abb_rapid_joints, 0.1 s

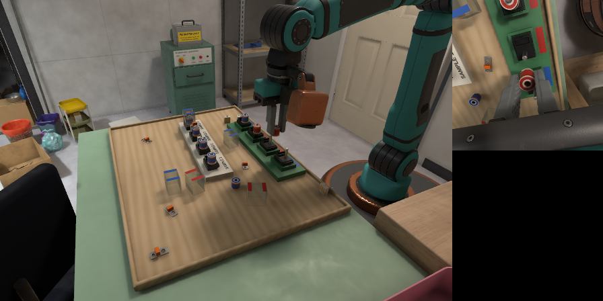R joints -24 2 99 0 79 -82, 628 248 944, 0 0 -100, -96 -27 0, 20. Camera 816 833 1263, -9 -84 -54, -99 11 0
MoveAbsJ [-23.5,2.3,98.9,0.2,78.5,-82.3], vmax, fine, tool0;
g_MoveTo 19.6;

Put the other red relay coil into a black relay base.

MoveAbsJ [-21.8,2.1,99.5,-0.2,78.2,-83.9], vmax, fine, tool0;
g_MoveTo 13.8;
